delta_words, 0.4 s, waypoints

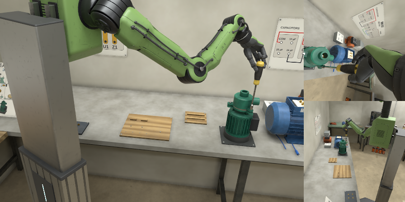R 461 383 1073, 36 83 -43, 70 7 71, 41, tips 15 19 124, 24 74 125, 6 74 125, -10 40 66. Base. Camera 767, 1 46 89, 100 -2 0

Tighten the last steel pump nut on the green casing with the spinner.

R right 1 tipaway 0 close 5t500505500i500496500m501497500r500500500 B500500500
